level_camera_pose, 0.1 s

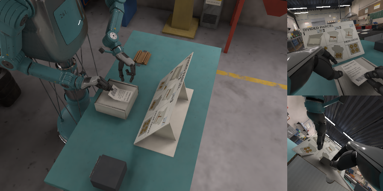R -180 963 804, 80 57 -18, 54 -82 -20, 0, tips 16 42 124, 17 53 125, 6 45 63. L -96 942 853, -4 80 -60, -92 20 33, 17, tips 15 -24 125, 16 -69 126, 6 -43 74. Base. Camera 1057, -1 78 62, 100 1 0
R455741451580557482554418480000t500500500i500500500m500500500 L476735463496580440408520533017t500500500i500500500m500500500 B500500500

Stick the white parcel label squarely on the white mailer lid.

Rt502509497i501492497 L476735463496580441408520534017
